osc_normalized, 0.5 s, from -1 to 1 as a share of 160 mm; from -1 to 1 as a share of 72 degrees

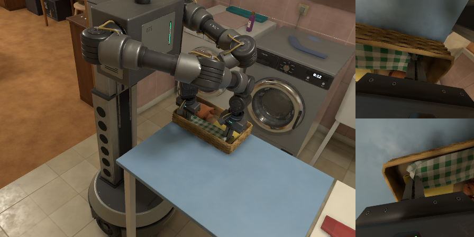R 479 81 41, -8 1 -100, -99 9 8, 3. L 259 100 29, -4 23 -97, -99 10 6, 3. Base. Camera 769 -894 903, -39 68 -62, 83 55 9

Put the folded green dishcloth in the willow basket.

[0.000, 0.000, 0.000, -0.003, -0.004, -0.001, 0.66, -0.004, -0.001, -0.001, 0.000, -0.003, 0.000, 0.68, 0.000, 0.000, 0.000]
